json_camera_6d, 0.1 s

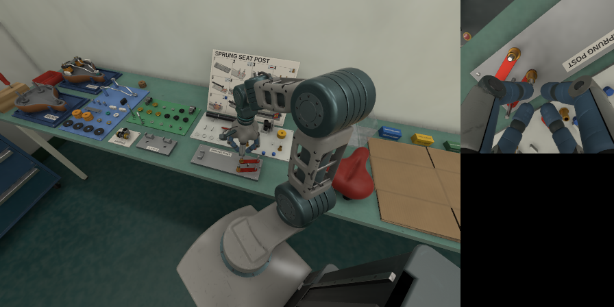R 52 -18 767, 0 61 79, 15 -78 60, 20, tips 0 -20 158, 19 0 157, 0 19 157, -20 0 158. Camera 1465, 0 -61 -79
{"arm": {"position": [0.052, -0.018, 0.767], "rotation": [-0.989, -0.118, 0.089, 0.148, -0.785, 0.602], "gripper": 0.020, "thumb": [0.000, -0.020, 0.158], "index": [0.019, 0.000, 0.157], "middle": [0.000, 0.019, 0.157], "ring": [-0.020, 0.000, 0.158]}}

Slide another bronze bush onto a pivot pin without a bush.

{"arm": {"position": [0.063, -0.053, 0.777], "rotation": [-0.959, -0.226, 0.173, 0.284, -0.761, 0.583], "gripper": 0.020, "thumb": [0.000, -0.020, 0.158], "index": [0.019, 0.000, 0.157], "middle": [0.000, 0.019, 0.157], "ring": [-0.020, 0.000, 0.158]}}
